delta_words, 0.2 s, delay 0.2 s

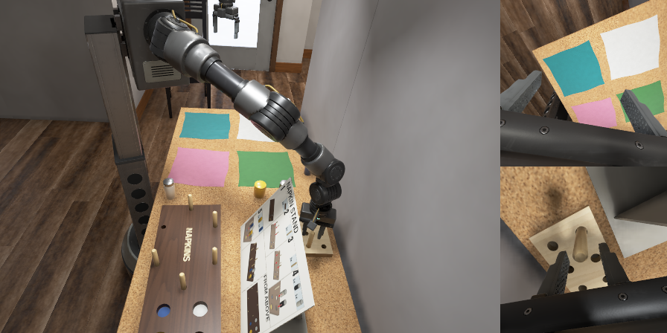R 269 860 667, 0 100 0, -97 0 23, 42. L -87 487 1546, 0 100 0, 84 0 -54, 110. Base. Camera 934, 4 65 76, 100 -6 0

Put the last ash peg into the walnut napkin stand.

R left 4 near 17 L right 0 B500500500
